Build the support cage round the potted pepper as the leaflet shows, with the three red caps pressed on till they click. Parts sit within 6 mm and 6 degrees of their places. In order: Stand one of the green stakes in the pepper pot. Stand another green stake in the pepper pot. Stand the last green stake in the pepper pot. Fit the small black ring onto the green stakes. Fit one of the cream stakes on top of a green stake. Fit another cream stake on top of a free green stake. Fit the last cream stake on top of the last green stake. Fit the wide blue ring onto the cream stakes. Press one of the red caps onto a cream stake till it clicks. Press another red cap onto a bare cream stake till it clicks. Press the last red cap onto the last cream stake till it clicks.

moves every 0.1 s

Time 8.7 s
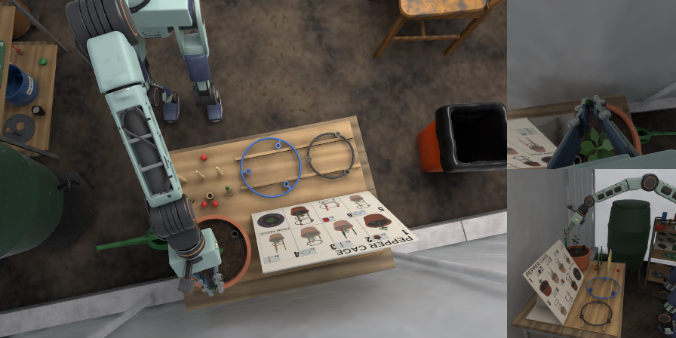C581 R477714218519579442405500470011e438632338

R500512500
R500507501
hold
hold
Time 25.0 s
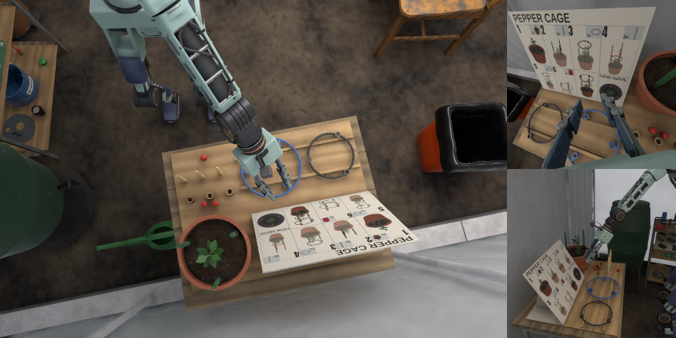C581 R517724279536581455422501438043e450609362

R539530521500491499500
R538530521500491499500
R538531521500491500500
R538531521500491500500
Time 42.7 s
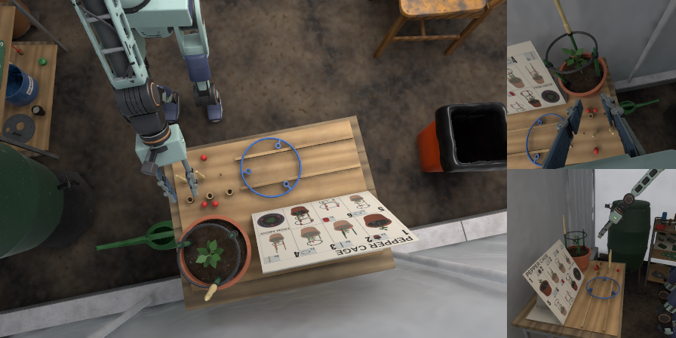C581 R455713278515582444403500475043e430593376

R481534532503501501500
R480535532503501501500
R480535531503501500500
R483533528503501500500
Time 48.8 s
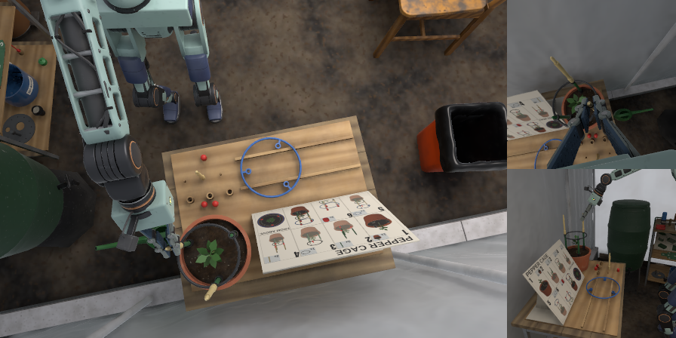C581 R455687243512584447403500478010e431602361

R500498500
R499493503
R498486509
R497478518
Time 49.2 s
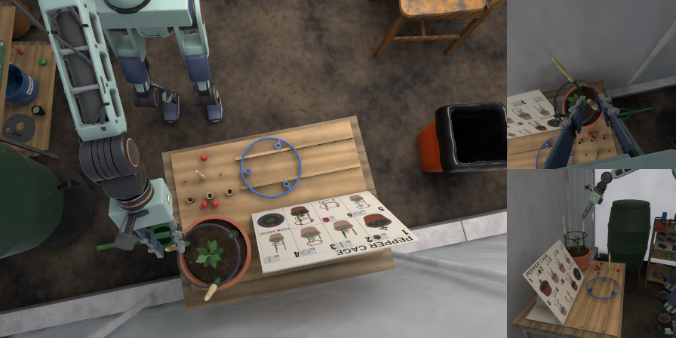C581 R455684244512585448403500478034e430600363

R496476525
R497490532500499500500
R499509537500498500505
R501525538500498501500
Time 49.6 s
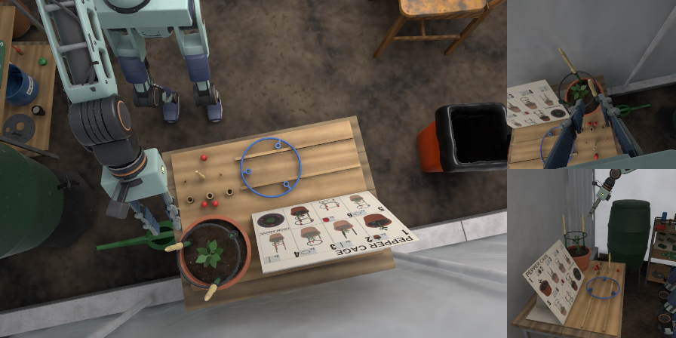C581 R454680258513584448403500476034e428593375

R502534537500498500507
R501539536500498500500
R500541535501498500500
R501541534501497500500
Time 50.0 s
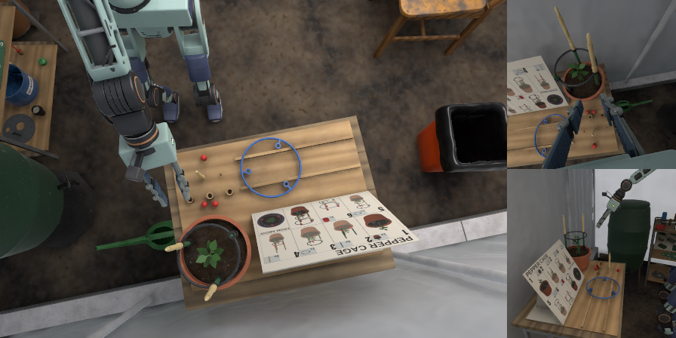C581 R454697274514584448404499473041e427589382

R501541534501497500503
R500542533500498500500
R500543531500498500500
R501545530501498499500
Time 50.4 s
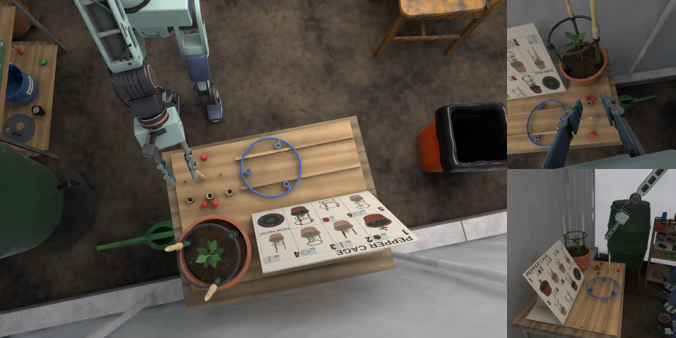C581 R455715289516584448405499470044e427590380

R501545528501498499500
R502544526500498500500
R503540521500498500500
R502531511
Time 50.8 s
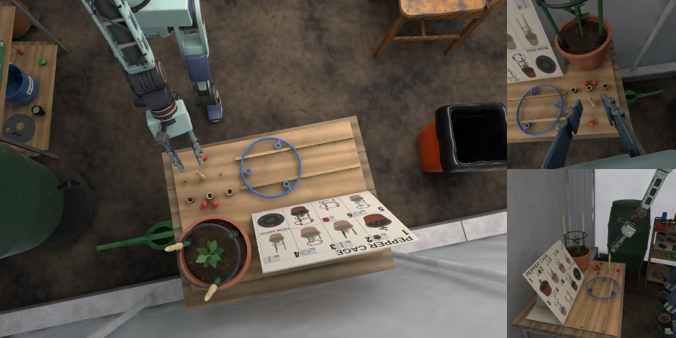C581 R455732299518584448405500467044e429596370

R502519501501499500500
R502509498
hold
hold
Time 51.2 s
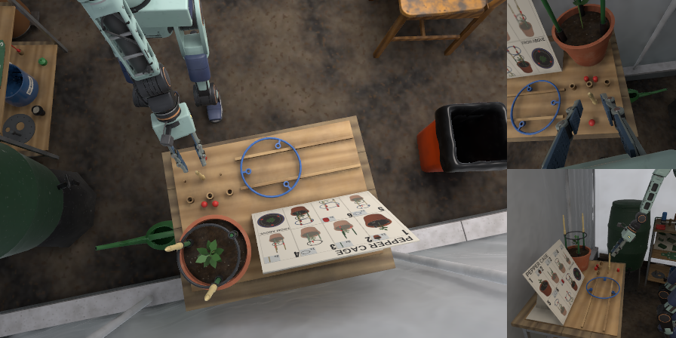C581 R456740300518584449406500466044e430599365

hold
hold
R501504497e497504494
R502510493500500500497e499508488
R504517489
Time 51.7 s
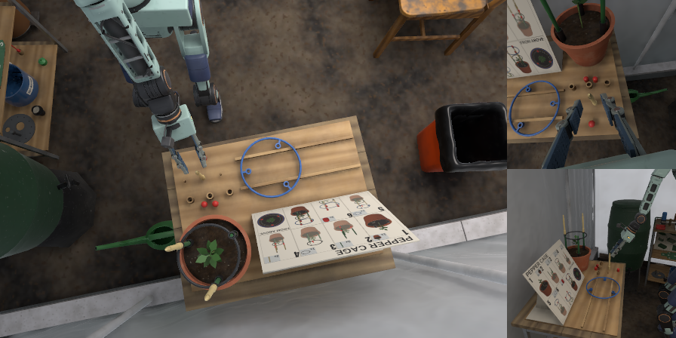C581 R456741299518584449406500466044e430601363

R506521486500500500496
R505518488
R503512493500500500460
R501506497
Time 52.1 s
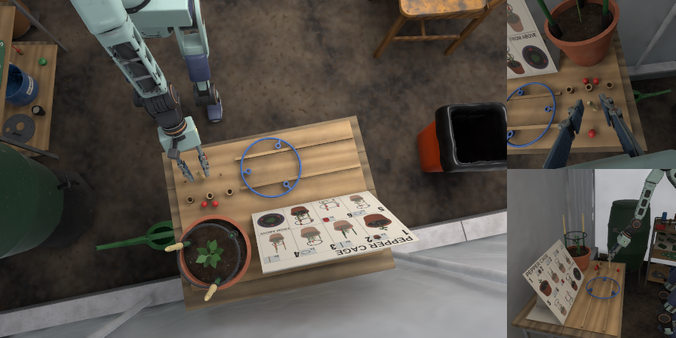C581 R458749294518584449406500466034e432607355

R500503499
hold
hold
R500493500
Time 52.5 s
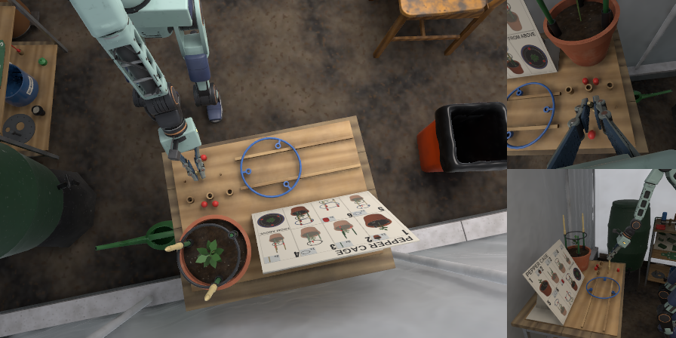C581 R458750293518584449406500466011e433608355

R500483500
R501468499
R503456497
R506450493
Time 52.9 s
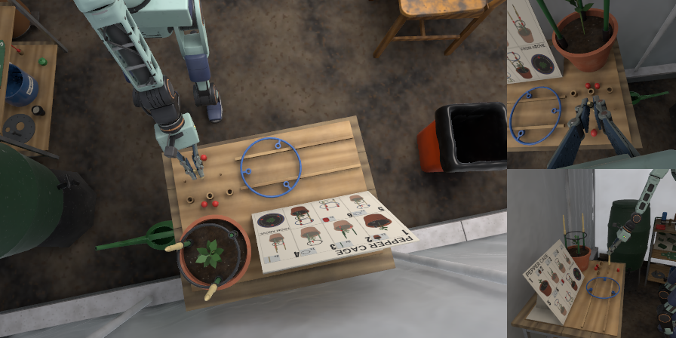C581 R459737293518584449406500466010e431600364

R509449487
R515453481500499500500
R519455476
R521458473499499500500
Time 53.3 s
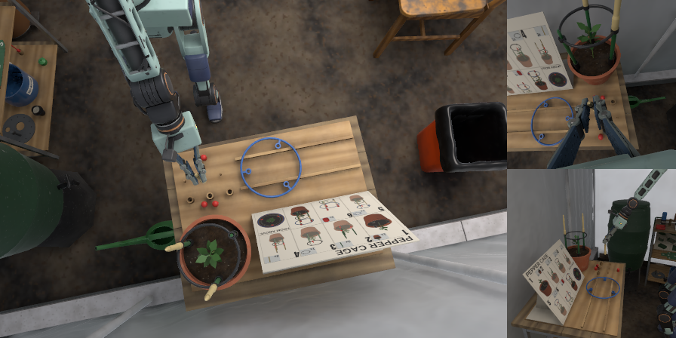C581 R465716285519584450406500465010e432593377

R522460471499499500500
R521460470499499500500
R520460469
R519459469499499500500
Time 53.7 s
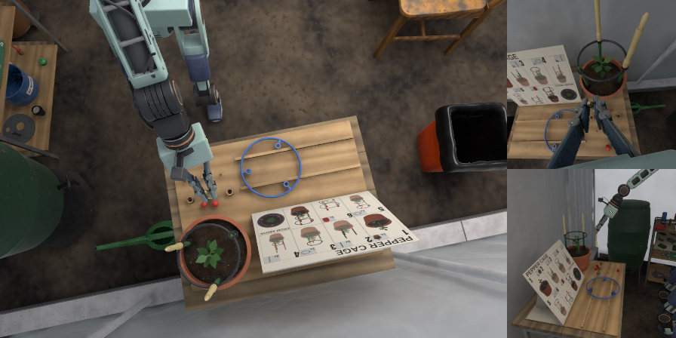C581 R473700274520584449407500464010e435593378

R518459469499498500500
R517461469
R517463468499499500500
R518473468
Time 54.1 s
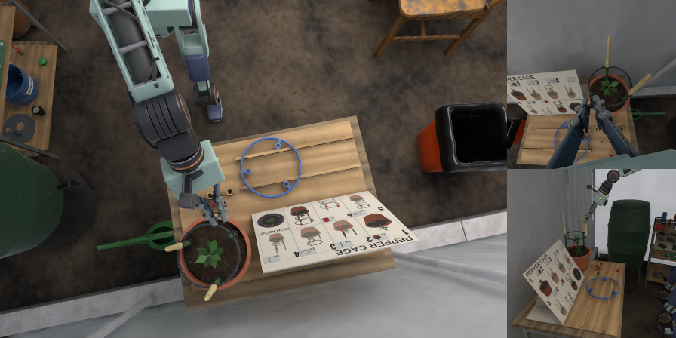C581 R481682260520584450407500462010e439597372

R517485469499499500500
R512500478
R505508490
R501506497
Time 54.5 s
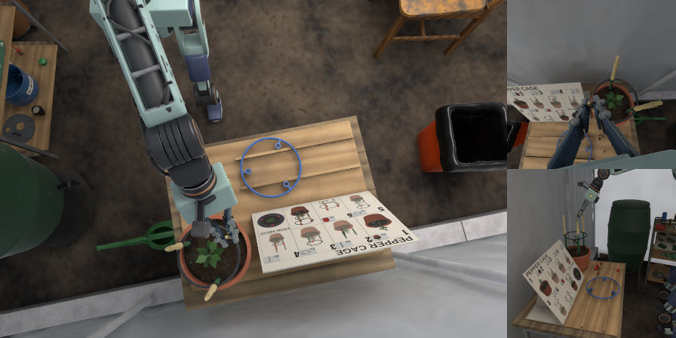C581 R487678249520584450408499461010e442603364

R500502500
hold
hold
R500503499
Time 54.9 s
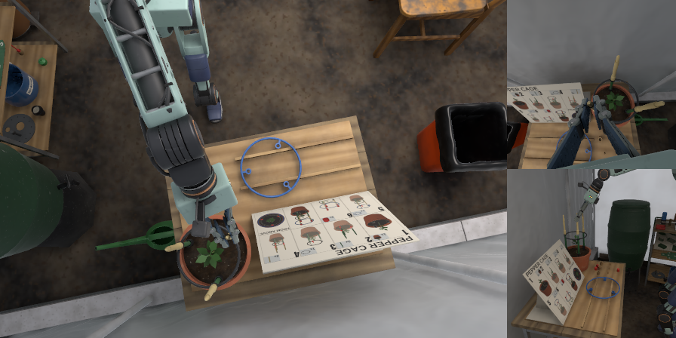C581 R487679249521584449408499461010e442603364

R500507499501500499500
R500511499
R500514500500500500500
R500515500
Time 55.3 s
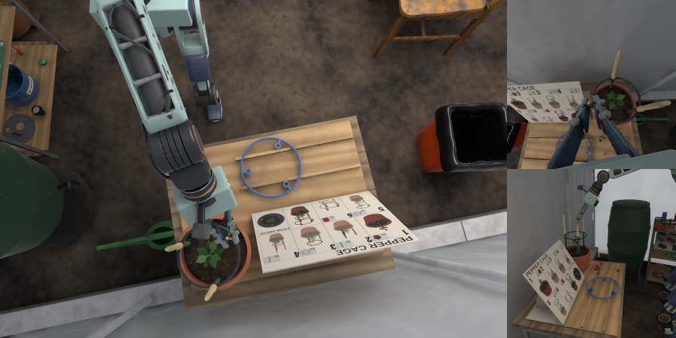C581 R487684248521584450408500461010e442604363

R501513500
R500508500
hold
hold
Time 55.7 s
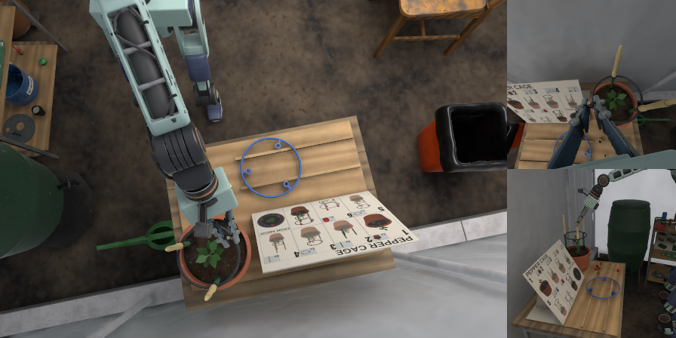C581 R487687248521584450408500461010e443605363

hold
hold
R500501500500500500523
R500499501
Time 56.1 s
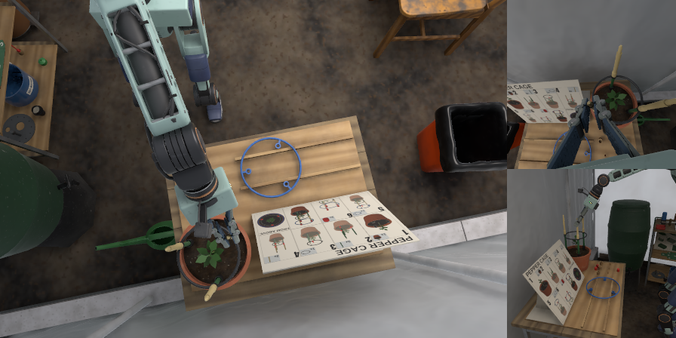C581 R487687248521584450408500461012e443605363

R499493503
R497486508
R495479515
R495478522
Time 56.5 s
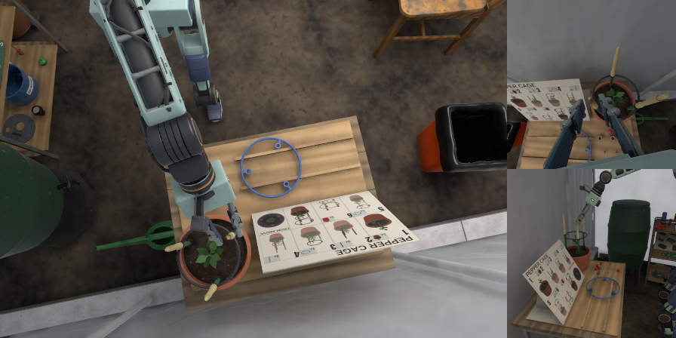C581 R486682252521584450408500461034e441601367

R501490529499500500500
R508507533498500499503
R516522533498500499500
R520530531498500499504
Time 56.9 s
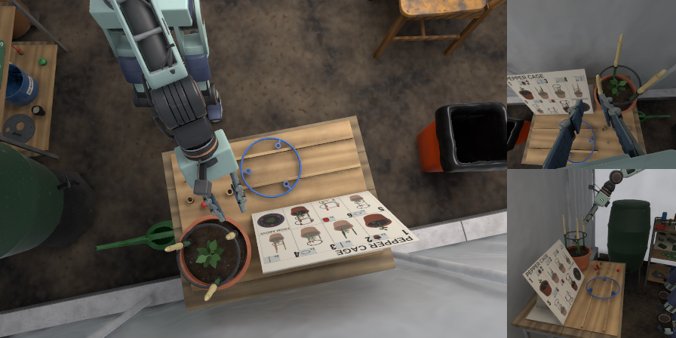C581 R488681264522582447408500461037e440595377

R523535529498500499500
R524537527497500499500
R525538527497499499500
R525537526497499499503
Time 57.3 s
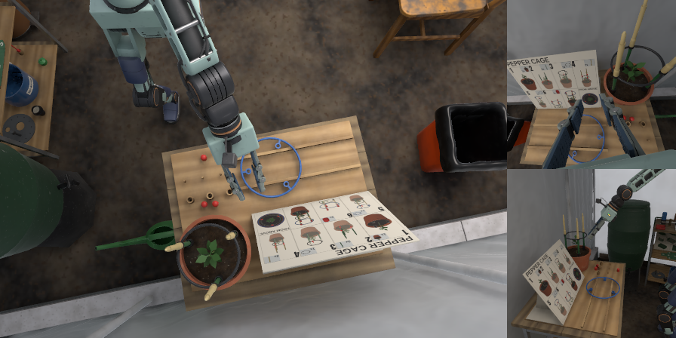C581 R499699278524579444408500461039e448596382

R525537526497500499500
R525537526498500498500
R524537526498500498500
R524538526497500499500
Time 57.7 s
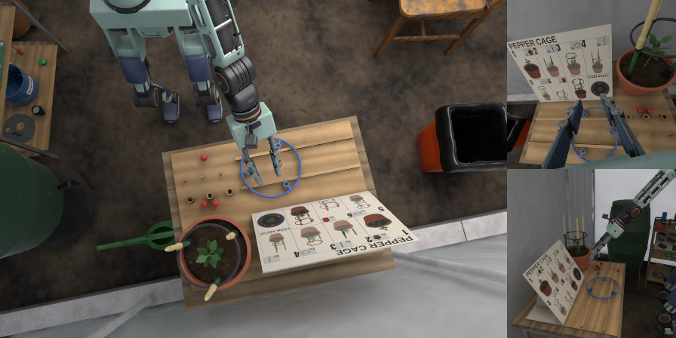C581 R510715289526576441408501461042e463602388

R526538526497500499500
R526538526497500499500
R525537525497500499500
R526537526497500499500
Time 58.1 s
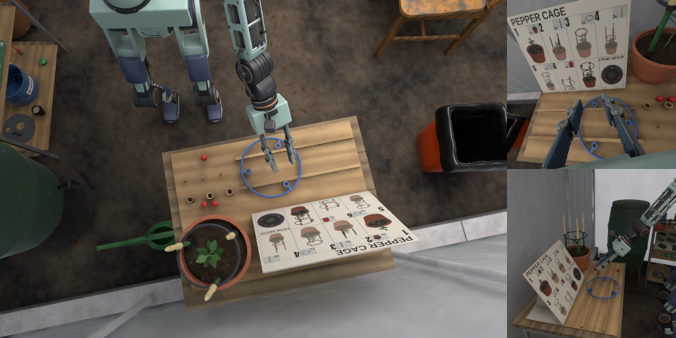C581 R520730299527573437408500461042e481615397

R526536526497500498500
R525537526497500498500
R523536524497500499500
R521534520498499499500
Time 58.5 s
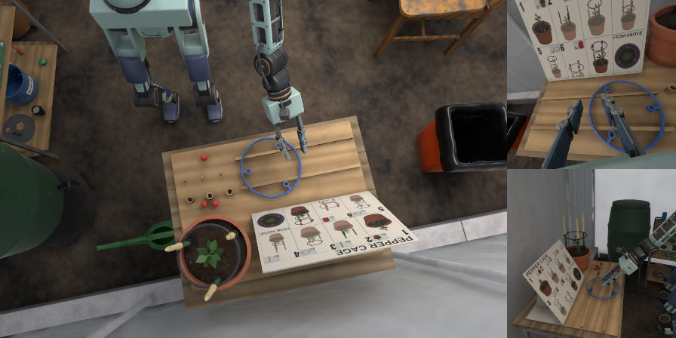C581 R532748311528569433408500461042e495632410

R513527513
R504518505
R501508502500500500500
hold
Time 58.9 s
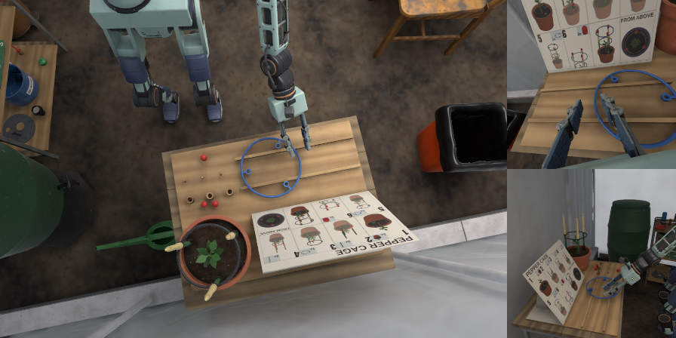C581 R536757314529568433408500461042e499640414

R501500500
hold
R499501499500500500496
R500505498
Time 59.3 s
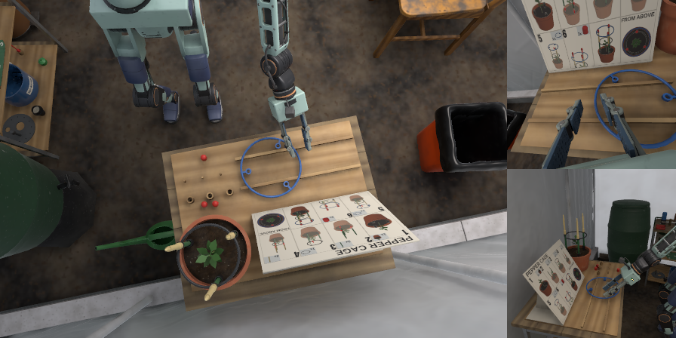C581 R536757314529568433408500461042e499640413

R500510495500500500490
R500518493
R500522494
R500520497
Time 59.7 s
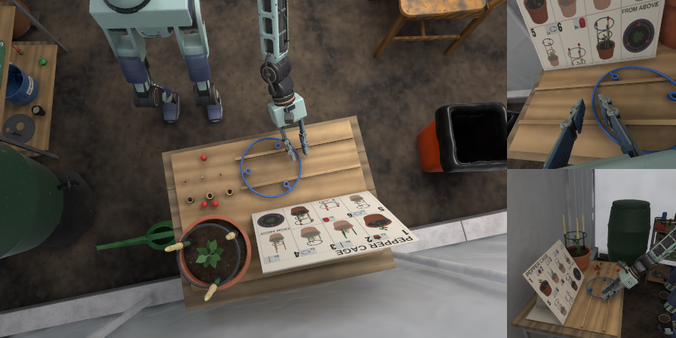C581 R536764312529568433408500461032e501647410

R500515499500501499468
R500508500
R500504500
hold
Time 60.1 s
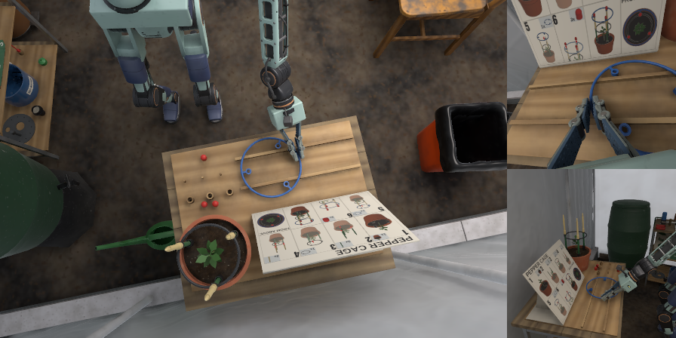C581 R536768311529568432408501462008e502651410

hold
hold
R500493500
R499484499
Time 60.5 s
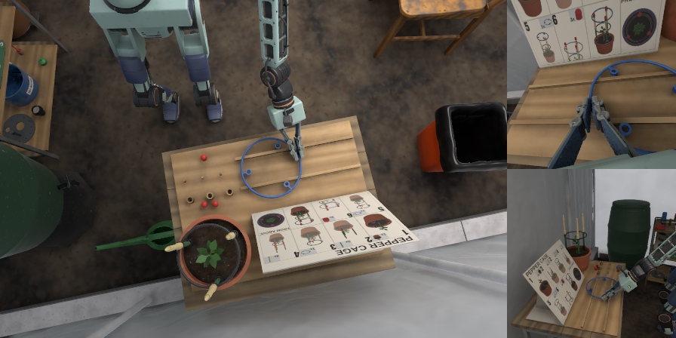C581 R536768312528568433408501462005e502650410

R496469495500501500500
R491459491500503500500
R488453487500504501500
R486451485500505501500
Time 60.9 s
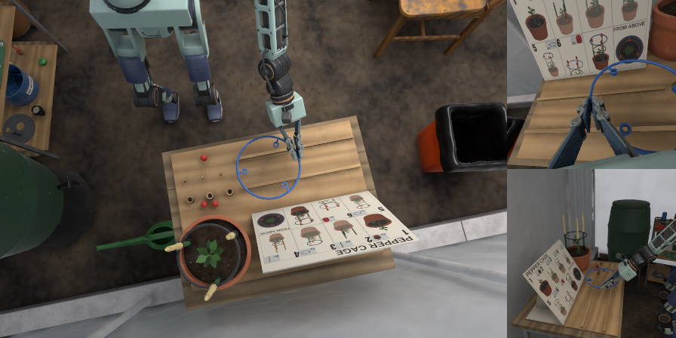C581 R533753309527568432407501464005e497636410

R485451484500506500500
R485451484499506500500
R485450484499506500500
R485450484500506500500
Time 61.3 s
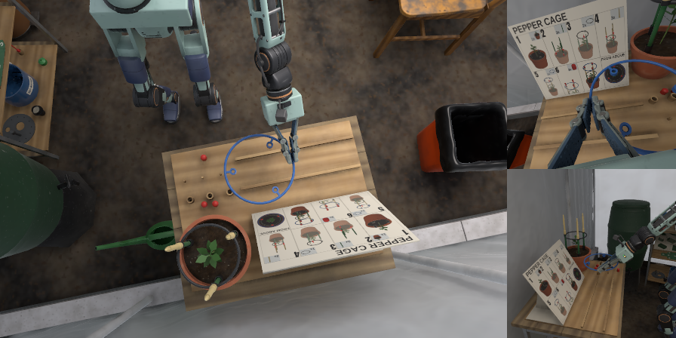C581 R527731302521568430404501472005e489622412

R484451484500505500500
R485451484499505500500
R485451485499506500500
R485451485500506501500
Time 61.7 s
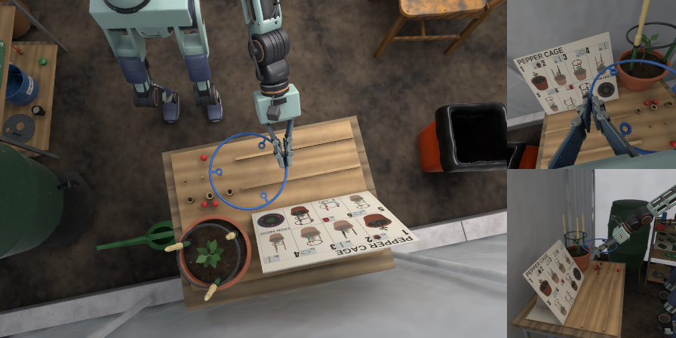C581 R519707295515568429402502481005e482612414

R485451484500506501500
R485452484499506500500
R485451484499506500500
R485452483500505500500
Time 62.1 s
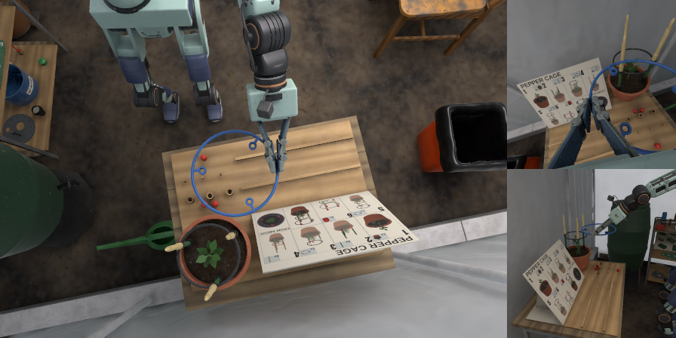C581 R512685288509568428401501489005e477607415

R485455476500506500500
R486461468499507500500
R489472459499506500500
R491483452499506500500
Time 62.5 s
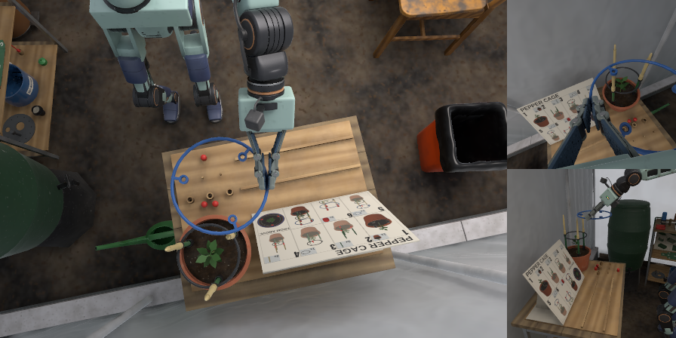C581 R506668275502569427400501499005e475606407

R493493448500506500500
R494499447500505500500
R493503447499505500500
R490504449499505499500
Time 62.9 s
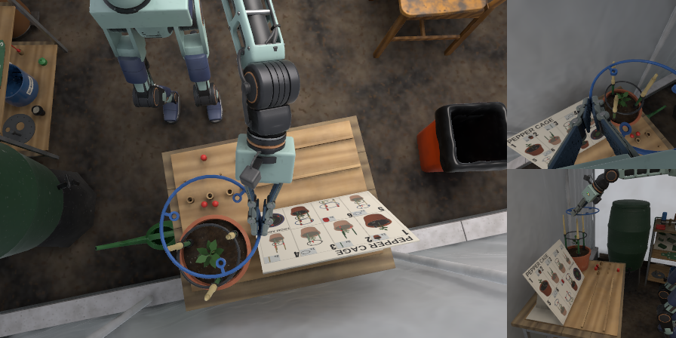C581 R503667252495569428400501508005e478616385

R488507454499504499500
R487509461499503499500
R491511476499502500500
R496512489499501500500
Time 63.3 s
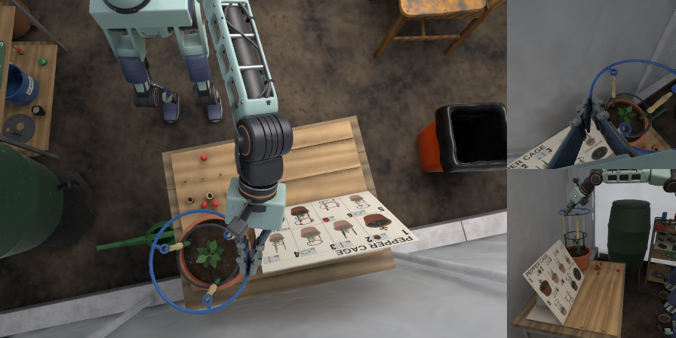C581 R498670236491569428401501514005e476626368

R500508498
hold
hold
hold
